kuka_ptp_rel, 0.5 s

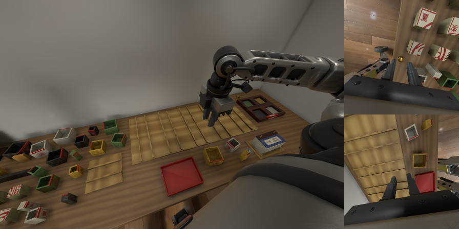R joints 61 84 -60 134 -91 93 -28, 300 -312 156, 0 0 -100, -98 22 0, 27. L joints 72 83 -97 129 73 -73 124, 296 323 46, 0 0 -100, 97 -25 0, 30. Torso joints 411. Base. Head -31 45. Camera 110 -42 486, 60 -36 -71, -52 -86 0

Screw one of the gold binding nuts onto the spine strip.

L: PTP_REL {A1 -4.20, A2 -1.80, A3 -2.27, A4 -2.64, A5 -4.50, A6 4.89, A7 0.94}
